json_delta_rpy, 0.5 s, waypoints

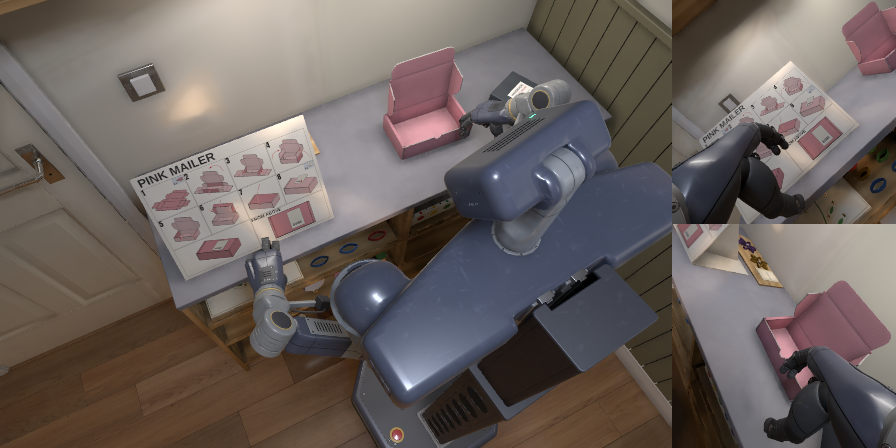R 393 -339 951, 0 0 -100, 90 43 0, 64, tips 15 8 124, 24 87 126, 6 87 125, -10 40 66, -21 39 60. L 340 291 986, 42 -14 -90, -85 29 -44, 65, tips 15 -7 124, 24 -87 125, 6 -86 125, -10 -40 66, -22 -39 60. Base. Camera -112 356 1961, 42 -21 -88, -51 -86 -4

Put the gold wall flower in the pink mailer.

{"right": {"rotation": {"roll": 0.1, "pitch": 0.0, "yaw": 0.0}, "grip": 0.68, "thumb": {"thumb_x": 0.0, "thumb_y": 0.9, "thumb_z": 0.1}, "index": {"index_x": 0.0, "index_y": 0.1, "index_z": 0.0}, "middle": {"middle_x": 0.0, "middle_y": -0.2, "middle_z": 0.0}, "ring": {"ring_x": 0.0, "ring_y": 0.0, "ring_z": -0.1}, "little": {"little_x": 0.3, "little_y": -0.1, "little_z": 0.1}}, "left": {"position": {"x": 0.4, "y": 0.5, "z": 0.6}, "thumb": {"thumb_x": 0.1, "thumb_y": 0.2, "thumb_z": 0.0}, "index": {"index_x": 0.1, "index_y": -0.1, "index_z": 0.0}, "middle": {"middle_x": -0.2, "middle_y": 1.7, "middle_z": 0.8}, "ring": {"ring_x": 0.0, "ring_y": 0.1, "ring_z": -0.1}, "little": {"little_x": 0.2, "little_y": 0.0, "little_z": -0.9}}, "base": {"forward": 64.2, "left": 117.3, "turn_left": 2.6}}
